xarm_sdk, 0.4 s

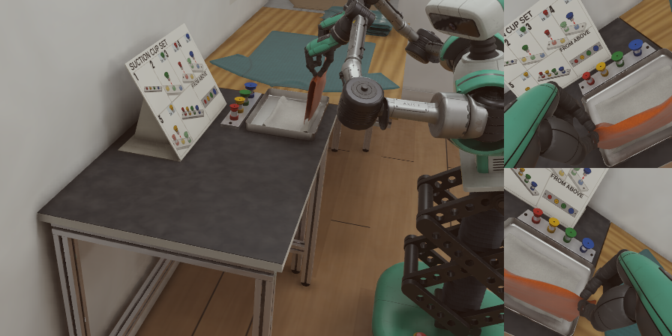R 518 -262 204, -1 13 -99, 100 -1 -1, 0, tips 14 40 123, 17 54 124, 6 45 63, -10 43 56, -22 42 51. L 517 -61 203, -1 -14 -99, -100 2 1, 0, tips 16 -39 122, 17 -54 123, 6 -45 63, -11 -43 56, -22 -42 51. Base. Camera 315 1503 772, 21 -84 -50, -96 -26 4
right.set_servo_cartesian([518.5, -261.8, 203.6, -179.6, -7.4, 89.5])
right.set_gripper_position(0)
right.move_thumb(14.2, 39.8, 122.9)
right.move_index(16.5, 53.6, 124.2)
right.move_middle(6.5, 44.6, 62.6)
right.move_ring(-9.9, 42.7, 56.1)
right.move_little(-21.9, 41.9, 51.2)
left.set_servo_cartesian([517.2, -60.7, 203.2, 179.6, -8.1, -90.9])
left.set_gripper_position(0)
left.move_thumb(15.5, -39.3, 122.1)
left.move_index(16.6, -54.3, 123.2)
left.move_middle(6.4, -44.9, 62.6)
left.move_ring(-10.6, -42.8, 56.1)
left.move_little(-22.4, -42.0, 50.5)
base.move(0.0, 0.0, 0.0)

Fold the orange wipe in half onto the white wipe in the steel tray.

right.set_servo_cartesian([510.1, -255.9, 208.3, -179.2, -7.9, 93.1])
right.set_gripper_position(4)
right.move_thumb(15.9, 47.0, 120.5)
right.move_index(17.6, 47.3, 121.7)
right.move_middle(6.4, 44.7, 62.7)
right.move_ring(-9.9, 43.0, 55.9)
right.move_little(-21.6, 41.9, 51.2)
left.set_servo_cartesian([493.4, -53.8, 210.5, 179.5, -8.1, -86.9])
left.move_thumb(16.0, -44.0, 120.6)
left.move_index(17.0, -49.5, 121.3)
left.move_middle(6.3, -44.8, 62.7)
left.move_ring(-10.8, -42.9, 56.0)
left.move_little(-22.1, -42.0, 50.4)
